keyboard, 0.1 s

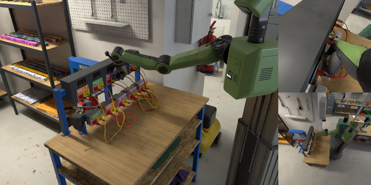R -177 641 1372, -42 90 -12, 54 36 76, 0, tips 16 36 106, 18 56 108, 7 45 63, -11 43 56. Base. Camera 855, -2 47 88, 100 3 0

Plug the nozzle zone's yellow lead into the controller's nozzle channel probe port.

> d1 r4 s1
